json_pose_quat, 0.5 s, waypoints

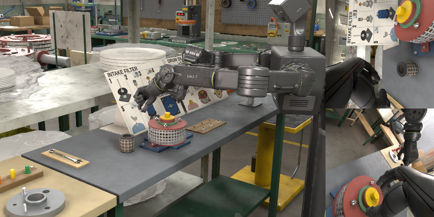R 504 56 181, 17 -1 -99, 33 94 5, 48, tips 13 9 105, 20 70 105, 5 70 105, -8 34 56, -18 33 50. L 638 258 182, 52 24 -82, -42 91 0, 11, tips 15 -23 90, 15 -56 92, 6 -37 62, -8 -34 56, -18 -33 50. Base. Camera 388 1690 614, 11 -95 -28, -99 -12 1
{"right": {"position": [0.504, 0.056, 0.181], "rotation": [0.082, 0.169, 0.982, 0.010], "gripper": 0.048, "thumb": [0.013, 0.009, 0.105], "index": [0.020, 0.070, 0.105], "middle": [0.005, 0.070, 0.105], "ring": [-0.008, 0.034, 0.056], "little": [-0.018, 0.033, 0.050]}, "left": {"position": [0.638, 0.258, 0.182], "rotation": [0.295, -0.207, 0.930, 0.066], "gripper": 0.011, "thumb": [0.015, -0.023, 0.090], "index": [0.015, -0.056, 0.092], "middle": [0.006, -0.037, 0.062], "ring": [-0.008, -0.034, 0.056], "little": [-0.018, -0.033, 0.050]}, "base": [0.000, 0.000, 0.000]}

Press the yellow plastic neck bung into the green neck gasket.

{"right": {"position": [0.429, 0.007, 0.191], "rotation": [0.203, -0.003, 0.979, 0.023], "gripper": 0.060, "thumb": [0.013, 0.003, 0.105], "index": [0.020, 0.076, 0.105], "middle": [0.005, 0.076, 0.105], "ring": [-0.008, 0.034, 0.055]}, "left": {"position": [0.639, 0.258, 0.182], "thumb": [0.014, -0.023, 0.090], "index": [0.014, -0.057, 0.091], "ring": [-0.008, -0.034, 0.055]}}
